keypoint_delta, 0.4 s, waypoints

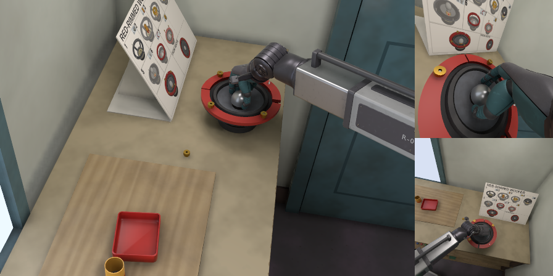R 154 967 1170, 0 100 0, -35 0 94, 57, tips 15 11 122, 24 84 123, 6 84 123, -8 30 74, -18 31 66. Base. Camera 1059, 5 70 72, 100 -7 0

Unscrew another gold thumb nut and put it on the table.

R500480500498500504502500496t500500500i500498500m500500500r500501503l500501504 B500500500
